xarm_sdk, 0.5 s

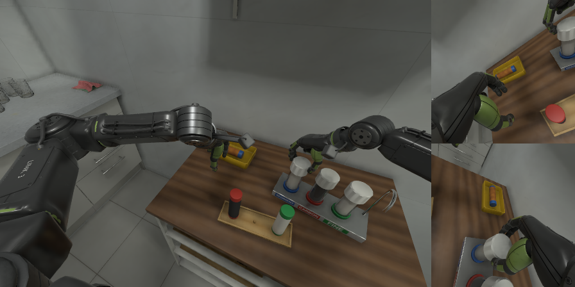R 576 -115 166, 2 -2 -100, 65 76 -1, 51, tips 16 14 124, 24 80 125, 6 80 125, -10 41 57, -22 41 52. L 460 140 210, 0 0 -100, -100 1 0, 47, tips 15 -16 124, 24 -78 125, 6 -78 125, -10 -40 66, -21 -39 60. Base. Head 19 41. Camera 103 28 609, 71 24 -66, 32 -95 0
right.set_servo_cartesian([575.6, -114.8, 166.1, -179.6, 1.6, 139.2])
right.set_gripper_position(448)
right.move_thumb(15.8, 14.3, 124.3)
right.move_index(24.3, 79.9, 125.0)
right.move_middle(6.2, 79.9, 125.3)
right.move_ring(-9.8, 41.0, 57.4)
right.move_little(-21.5, 40.7, 52.2)
left.set_servo_cartesian([459.7, 140.5, 210.1, 179.7, -0.2, -90.5])
left.set_gripper_position(421)
left.move_thumb(14.6, -15.6, 124.1)
left.move_index(24.0, -78.1, 125.3)
left.move_middle(6.4, -78.1, 125.3)
left.move_ring(-9.6, -40.3, 65.8)
left.move_little(-21.1, -39.2, 59.6)
base.move(0.0, 0.0, 0.0)
head.move(18.9, 41.4)

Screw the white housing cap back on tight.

right.set_servo_cartesian([577.3, -114.1, 168.6, -180.6, 1.2, 92.7])
right.set_gripper_position(316)
right.move_thumb(16.5, 35.3, 120.8)
right.move_index(22.8, 68.3, 123.3)
right.move_middle(6.0, 68.0, 122.4)
right.move_ring(-10.3, 42.2, 56.2)
right.move_little(-21.2, 40.8, 52.1)
left.set_servo_cartesian([459.8, 140.6, 209.9, 179.7, -0.2, -90.5])
left.set_gripper_position(423)
left.move_thumb(14.5, -14.9, 124.2)
left.move_index(24.0, -78.3, 125.5)
left.move_middle(6.4, -78.0, 125.3)
left.move_ring(-9.6, -40.3, 65.3)
left.move_little(-20.8, -39.2, 59.7)
head.move(18.8, 41.3)
